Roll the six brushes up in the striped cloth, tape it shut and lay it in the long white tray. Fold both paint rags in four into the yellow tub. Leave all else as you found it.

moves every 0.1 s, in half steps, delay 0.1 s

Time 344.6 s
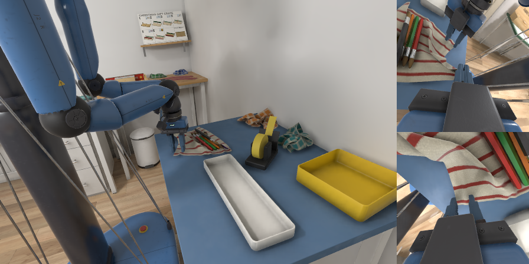C525 R473598417501600499599499489029e427533352 L457581447506550414410465474002e392532450

hold
hold
hold
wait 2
R501502496
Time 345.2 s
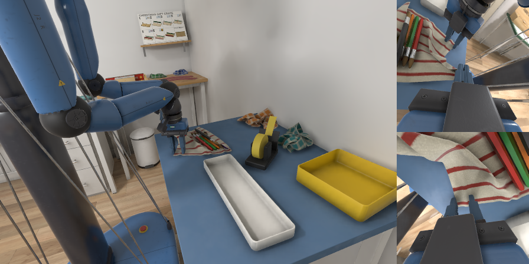C525 R473600417501600499599499489029e427533352 L457581447506550414410465474002e392532450

R503504493
R503502493
R502500498500500500494
R500500500
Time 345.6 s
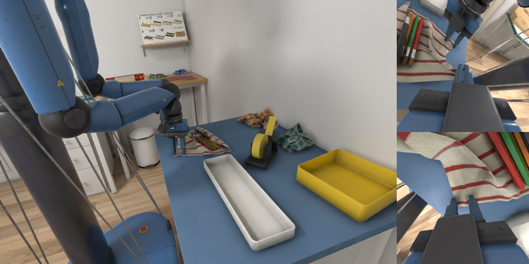C525 R474600415501600499599499489029e427533351 L457581447506550414410465474002e392532450

hold
R500502500
hold
hold
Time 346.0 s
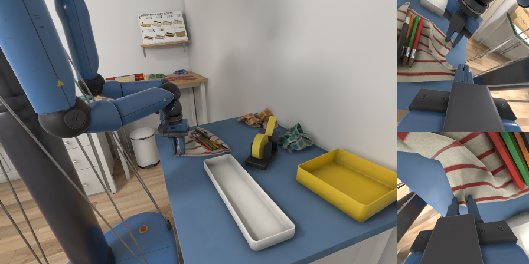C525 R474601415501600499599499489023e427533351 L457581447506550414410465474002e392532450

R500502500500500500495
hold
hold
hold
R500502500500500500495
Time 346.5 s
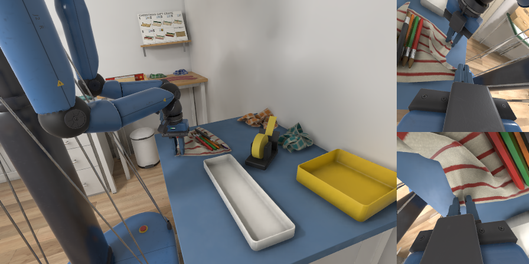C525 R474601415501600499599499489018e427533352 L457581447506550414410466474002e392532450

hold
hold
hold
R500502500500500500496
hold
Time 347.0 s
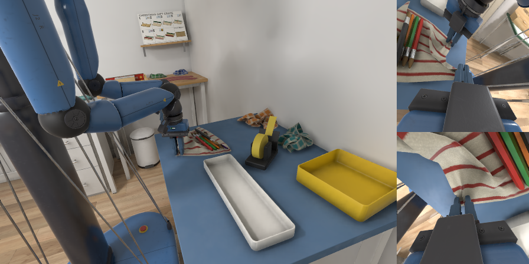C525 R474601415501600499599499489013e427533352 L457581447506550414410466474002e392532450

R498502500500500500497
hold
hold
hold
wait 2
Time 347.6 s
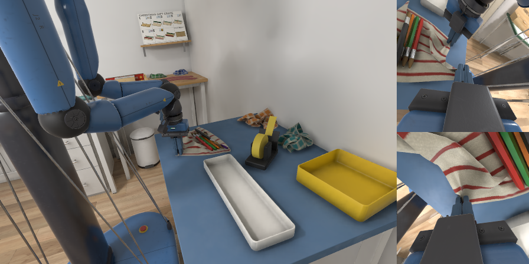C525 R474601416501600499599499489006e427533351 L457581447506550414410465474002e392532450

hold
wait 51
R500494498
R501488496
R501486496500500500495
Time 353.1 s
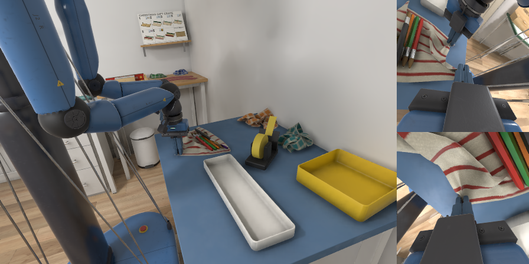C525 R474600415501600499599499489003e427533351 L457581447506550414410465474002e392533450

R500484498
R500482498
R500484498
R502490498
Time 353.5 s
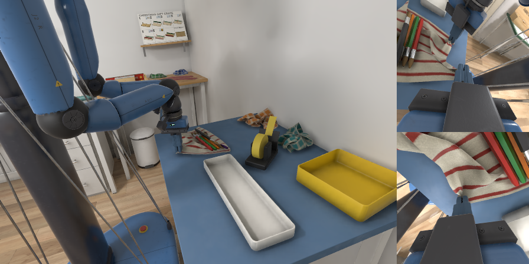C525 R474597415501600500599499489002e426533351 L457581447506550414410465474002e392533450

hold
hold
hold
hold
hold
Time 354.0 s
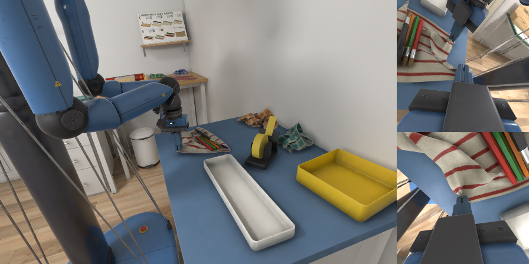C525 R474595414501600499599499489002e426533351 L457581447506550414410465474002e392532450

R506482489500492500500 L505490503500498500500
R512466477500482500500 L511482506500494502500
R517462472500478502500 L513480505500490502500
R519464474500478502500 L515480505500490500500
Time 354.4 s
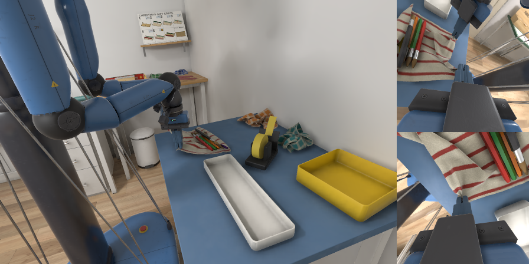C525 R476591411500600500600500498002e425533350 L458579448509550414411465471002e392532450

R520466478500480500500 L516480507498492500500
R523466481500480500500 L516482509498492502500
R524468487500478500500 L518484509500490502500
R524472489500478500500 L520484508500490502500
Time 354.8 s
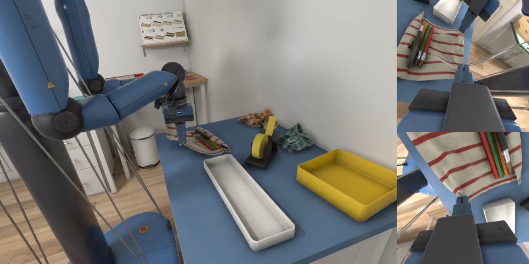C525 R481583406500600501599500514002e425533349 L462574449514550414414464465002e392533450

R525474491500482500500 L520486508498490502500
R525476495500484500500 L520488510499488504500
R528478498502484502500 L520488510499486506500
R533478500504486501500 L522488510497486507500
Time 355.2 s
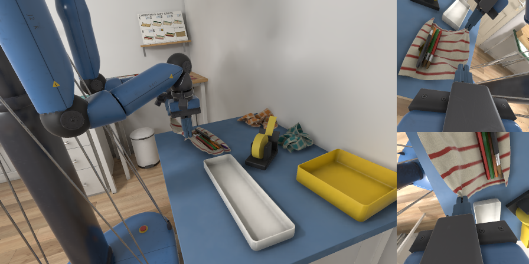C525 R486577405499600501596500528002e427533352 L466571451520550416418461457002e393533450

R535478501504488501500 L525488511497486507500
R537480503502488502500 L527490513497486507500
R542482506502488502500 L529490512499486506500
R544484507504488501500 L529492512500484508500
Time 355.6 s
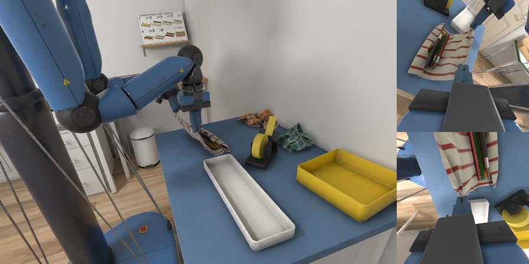C525 R494573405498600504593501537002e433533356 L472569454526549417426456450002e395533452

R547486509504486499500 L529492512498484509500
R543488510502488500500 L527494511497486507500
R526492505502494500500 L516496507
R508496500 L505498503
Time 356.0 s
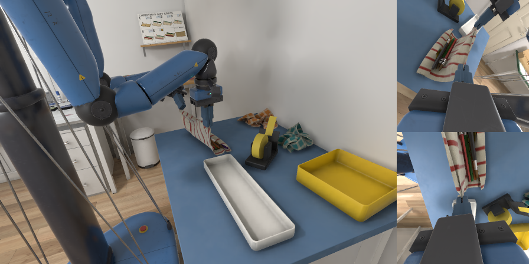C525 R504570408497600506589500546002e441531361 L478568456532550420434451443002e397533454

hold
hold
hold
hold
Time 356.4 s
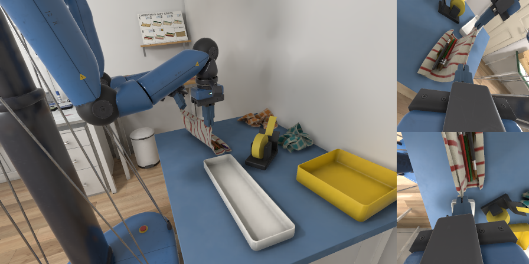C525 R504570407497600507589500546002e442531361 L478567456533550420434451443002e397533454

R511500504 L512494508501496504500
R520500510 L523488514501494506500
R525498511 L528490515500494508500
R523500512 L528492515500492508500
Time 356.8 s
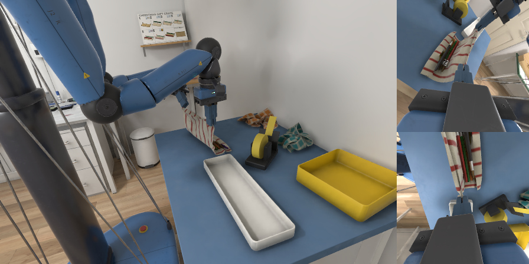C525 R507570409497600506589500546002e443531362 L482566458533551421437449441002e399533455

R523500512 L526494515502492508500
R520498510 L526496515500492508500
R522498510 L525500513498490511500
R522502510 L525504513497488513500
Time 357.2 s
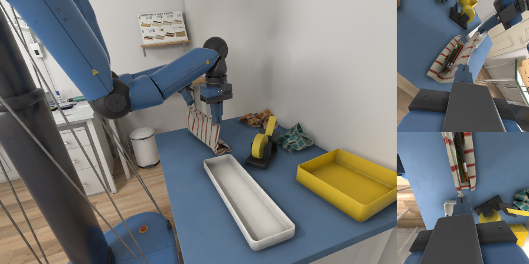C525 R512570412497600507589500546002e448529365 L488565461535553422444445438002e403533458

R523506512 L526506515497488515500
R523506512 L526510515495486517500
R523508512 L525512513495486517500
R520508510 L525514513495486517500
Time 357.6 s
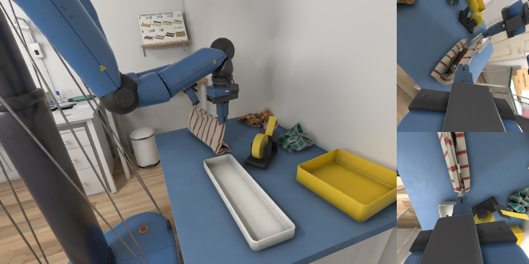C525 R517571414497600506589500546002e452527368 L494567464536554424458437435002e408532462

R520510510 L523514514495486517500
R520510510 L521514512496486519500
R518512511 L520516510496486519500
R518514511 L520518510495486517500
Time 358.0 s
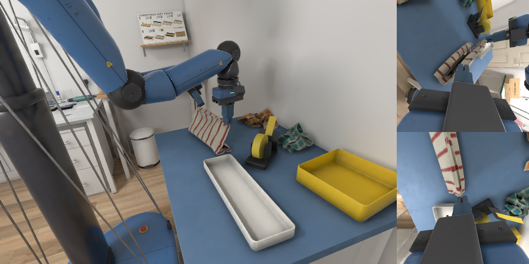C525 R522574417497600506589500546002e456526370 L499570467536556426475429434002e412532465

R516516509 L520520510493486518500
R516516509 L518522511494486520500
R518518509 L518522511496486519500
R516518507 L514522507495488517500
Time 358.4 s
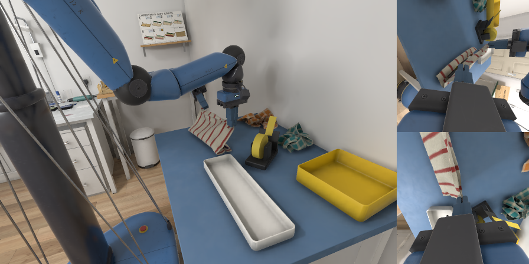C525 R526577419497600506589500546002e460524372 L503575470536558427492424436002e417530467

R509510504 L509514504496492511500
hold
hold
L498498500
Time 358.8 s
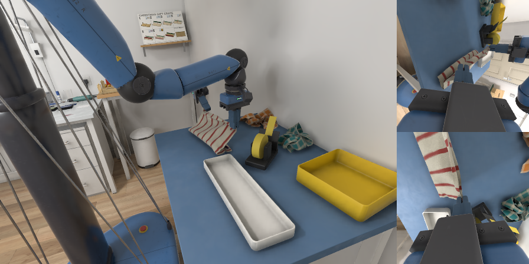C525 R527579420497600506589500546002e462523373 L505578470535559427500422437002e419530469

hold
hold
R505508503 L507508503497494507500
R511514506 L514516507493488514500
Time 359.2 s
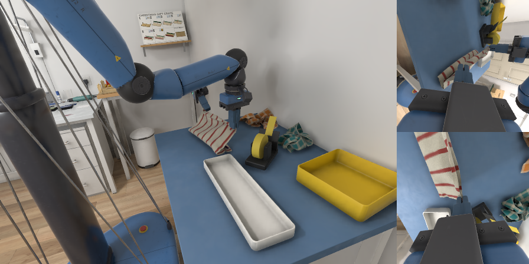C525 R527580420497600506589500546002e461523373 L505578471535559427501422437002e419530469

R514516507 L516520507491486518500
R512516508 L514520507493486518500
R509518504 L511520506493486516500
R507518503500498500500 L507520505493486516500
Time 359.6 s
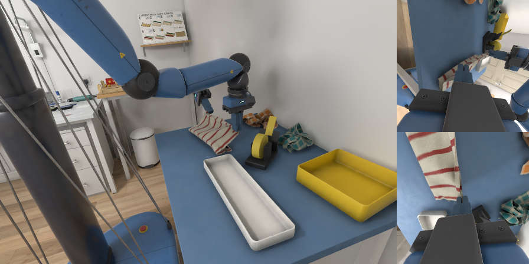C525 R530584421497600506589500546002e464521375 L508583472535559427518420443002e423528471

R507518503 L505522505491488516500
R507520503 L505522503491488516500
R504524501 L505524503491486516500
R504524501498500498500 L503524504491486516500
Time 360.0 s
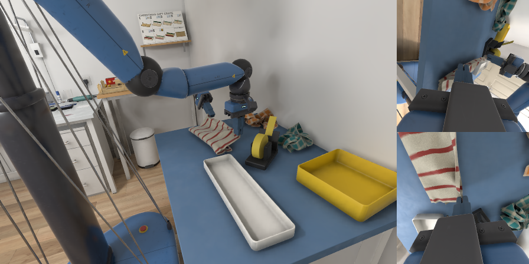C525 R532588422497600506589500546002e466520376 L510588473535558427533419452002e426527474

R502522500 L500522502493488514500
R500522500498500498500 L500522500493488514500
R498520498 L498518498491488514500
R496518499 L496516499493490514500
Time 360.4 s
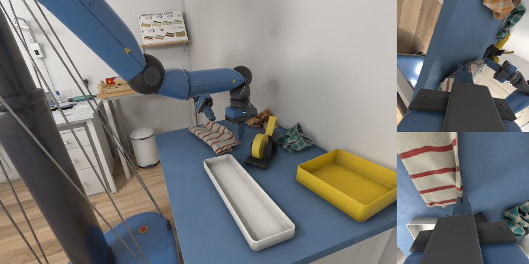C525 R532594422497600504589500546002e467519377 L510593473536557426546420461002e429526476

R493520497498500498500 L493516497492490512500
R493518497 L493514497492490512500
R495510497 L495508497
L498502498
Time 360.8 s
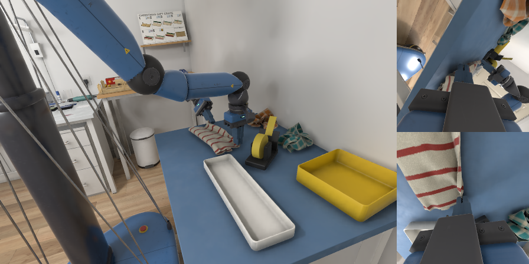C525 R531598421498600503589500546002e467519377 L509596473536556426556423469002e430525477

L500500500500500500500
L500500500
R500500500500500500516
hold
hold
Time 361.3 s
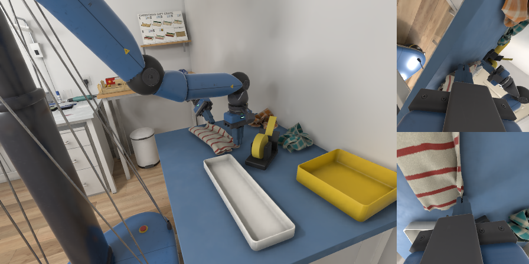C525 R531598421498600503589500546002e467519377 L509596473536556426556423469002e430525477

hold
hold
hold
hold
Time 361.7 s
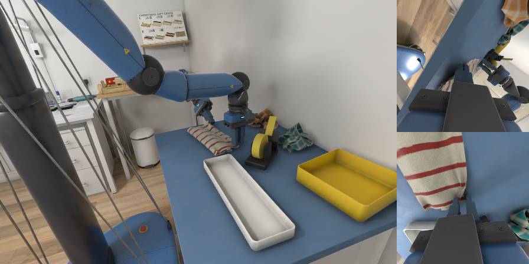C525 R531598421498600503589500546018e467519377 L509596473536556426556423469002e430525477

hold
R500496500 L500498500500494500500
R500494500 L500498502502490500500
R500494498 L500498502502488500500
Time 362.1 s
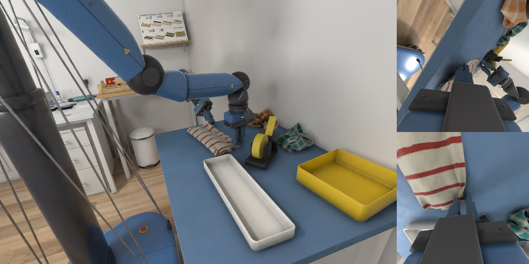C525 R531597421498600503589500546018e467519377 L509596473538556427557423471002e429525476

R500494498 L502498502502488500500
R500492500 L502500502502488500500
R500492500 L502498502502488500500
R500494500502500502500 L502498502502488500500
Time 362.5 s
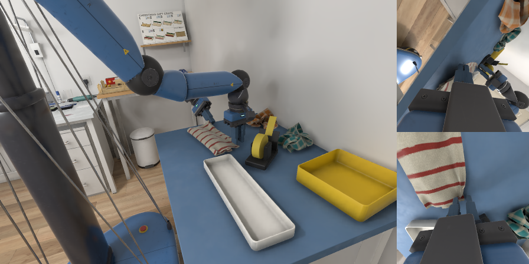C525 R531596421498600503589500546018e466519377 L509596473545558432559424474002e424528473

R500494498 L500498502502488498500
R500492498 L500498502502488498500
R498492498 L502498502502488500500
R498492500 L502500502502488500500
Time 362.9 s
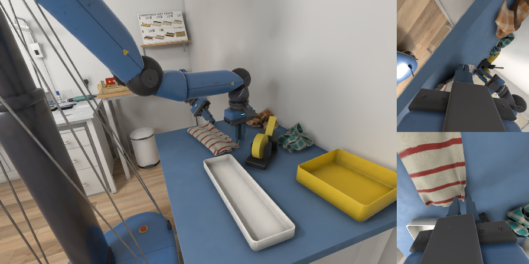C525 R531594421497600504589500546018e466520376 L510596474551558437561423479002e420529470

R500492500 L500500502502488500500
R500492498 L500500502502488500500
R500490498500500500503 L502498502502488500500
R500490498502500502500 L500500502502488500500
